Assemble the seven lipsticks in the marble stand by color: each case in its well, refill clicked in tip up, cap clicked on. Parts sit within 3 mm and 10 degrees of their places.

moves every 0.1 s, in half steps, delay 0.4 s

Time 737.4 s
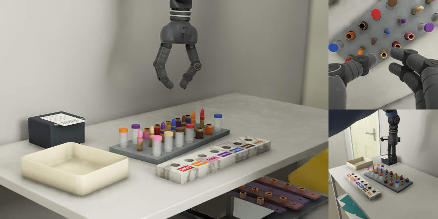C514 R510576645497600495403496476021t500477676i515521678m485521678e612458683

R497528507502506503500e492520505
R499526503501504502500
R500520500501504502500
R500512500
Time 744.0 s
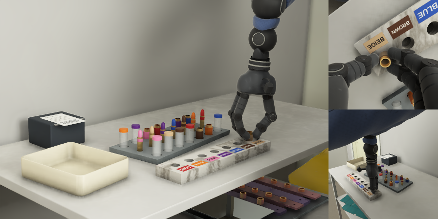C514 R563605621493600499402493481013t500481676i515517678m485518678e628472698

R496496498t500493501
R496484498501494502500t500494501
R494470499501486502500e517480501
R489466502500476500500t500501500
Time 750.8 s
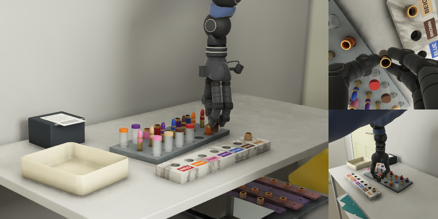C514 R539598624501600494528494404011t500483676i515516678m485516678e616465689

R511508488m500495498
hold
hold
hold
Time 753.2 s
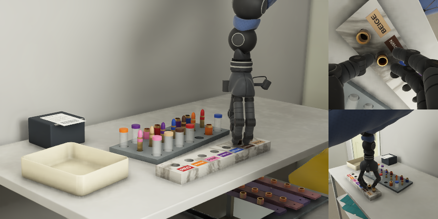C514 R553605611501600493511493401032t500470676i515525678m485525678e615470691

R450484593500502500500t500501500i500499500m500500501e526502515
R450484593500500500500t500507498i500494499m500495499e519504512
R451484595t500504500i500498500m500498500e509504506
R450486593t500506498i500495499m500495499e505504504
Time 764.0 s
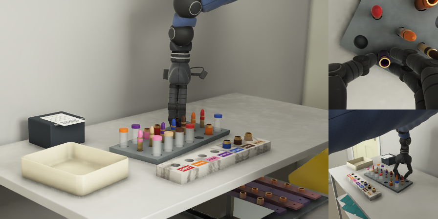C514 R513608662499600494488494401021t500477677i515521678m485521678e612480693

Rt500509496i500493497m500493497
Rt500513494i500490496m500489496
Rt500513495
Rt500514495i500490497m500488496
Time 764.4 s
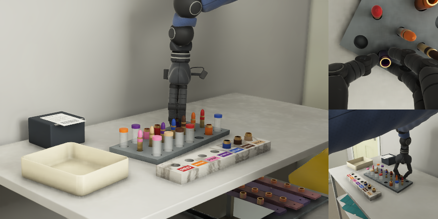C514 R513608663499600494488494401014t500481677i515518678m485518678e612480693

Rt500513495
Ri500491497
Rt500511495i500492497m500489496
R501488497t500510496i500493497m500490496
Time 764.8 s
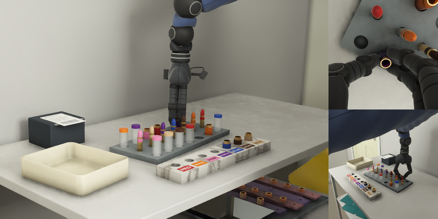C514 R513608663499600494488494401010t500483675i515515677m485517678e612480693

R501472497m500491497
R501446497t500509497i500494498
R501422494
R507418481e511458491
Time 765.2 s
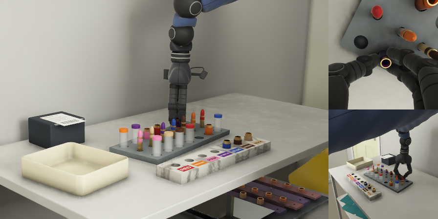C514 R513608663499600494488494401010t500484675i515515677m485517678e612480693

R512428459m500492497e508462490
R520450433499502498500t500508496i500495498e504474491
R527474412t500508497m500493497e497488492
R534492401e491498494
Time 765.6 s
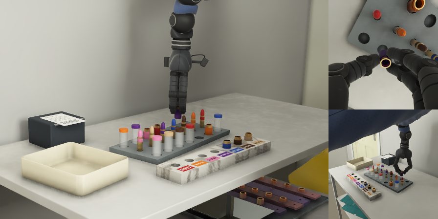C514 R513596662499600494488494401010t500483676i515515677m485517678e615475693

R535502398e487502494
R533506399e484504493
R532506397497502499500e479506489
R534506396
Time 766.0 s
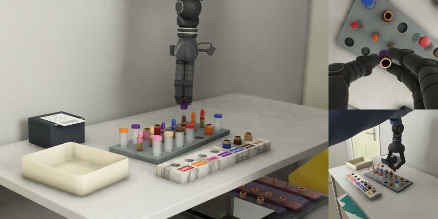C514 R518587648499600494487494401010t500483676i515515677m485517677e616468690

R535508398
R535508398
R533510399497502499500e462510477
R531518403e458512474
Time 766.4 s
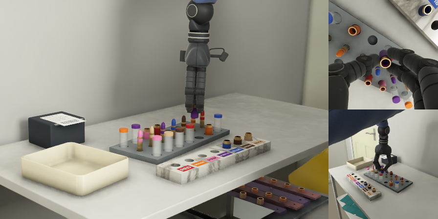C514 R524589626499600494486494401010t500483676i515515677m485517677e613468688

R527530412e457518477
R522536434
R514536463
R507526484
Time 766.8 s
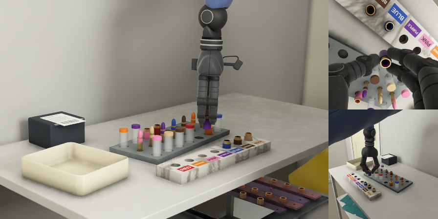C514 R531591605499600493485493401010t500483676i515515677m485517677e606469684

hold
R501500497
hold
hold
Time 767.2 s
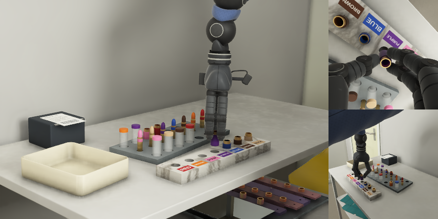C514 R535599594499600493485493401010t500483676i515515677m485517677e598472680

R500504500
R500510500
R500512500
R501510497
R501512497
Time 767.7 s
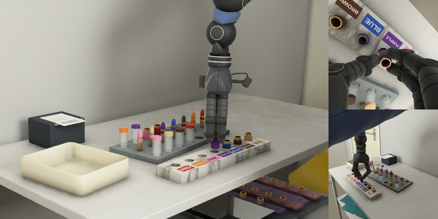C514 R535600594499600493485492401010t500483676i515515677m485517677e597474680

R501516497t500507497m500494498
R501514497t500502499i500499499m500498499
R501510497t500499500i500501500m500501500
Rt500498500i500502500m500502500
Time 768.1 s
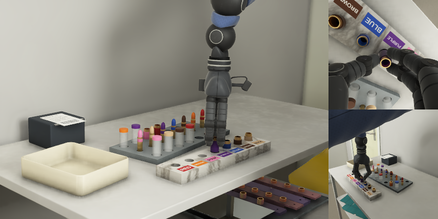C514 R535602594499600492485492401010t500483676i515515677m485517677e596476680

R501500494t500497500i500503500m500503500
R500500493t500495500i500504500m500504500
R499498491t500492500i500508500m500507500
R500498493t500491501i500506501m500505501
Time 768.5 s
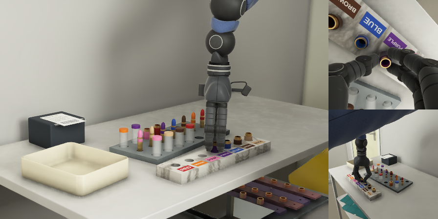C514 R535606594499600492485492401012t500482676i515516677m485518678e595478680

R501496494500502500500t500492501m500503500
R499482498500506500500t500494501m500501500
R495468503500510500500t500496501i500501500e513480501
R481462514500520500500t500501500
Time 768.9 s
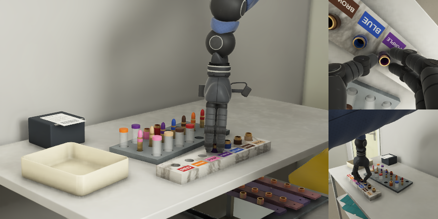C514 R535606593499600493485493401021t500478675i515521677m485522678e595478680

R468464525500530500500t500503500
R461472529500536500500
R461482529500536500500t500503500i500496500m500496500
R464488530502536499500t500505500
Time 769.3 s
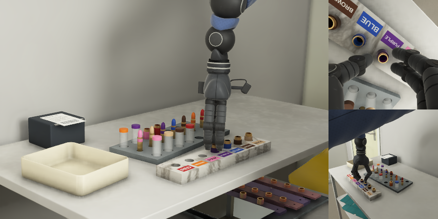C514 R534602593499600493481493402032t500470676i515525678m485525678e595476680

R466490528503538501500t500503499i500498499m500498499e501502502
R467490526501536502500t500510497i500492498m500493498e501502502
R467490523501536502500t500502500i500498500m500499500
R468492525500536500500t500506498i500495499m500495499
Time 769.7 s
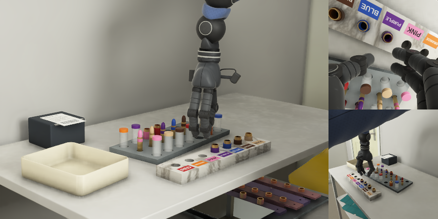C514 R527597599497600493459492409029t500473676i515525678m485525678e598475681

R468494525500536500500t500497502i500503501m500502501
R468492525500536500500m500502501
R470492524503536501500t500496502
R470492524503538501500e492504495
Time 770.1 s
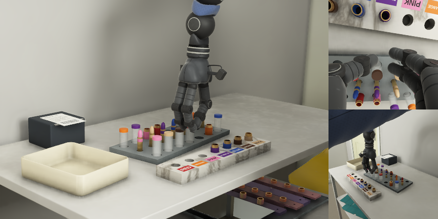C514 R519595606495600494436493424015t500481675i515518677m485519677e598475681

R470492524500538500500e492504495
R470492524500536500500
R468492525501536502500
R465492524501536502500
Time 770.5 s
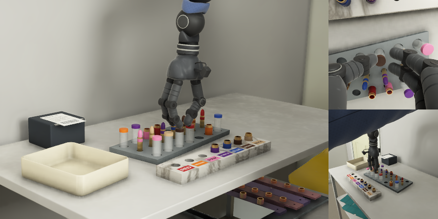C514 R513594611495600496418493443020t500478676i515520678m485520678e597477681

R467492526502536499500e487506491
R465492527502536499500e487488482
R463490528501536502500e487478480
R461488532501536502500e487486482
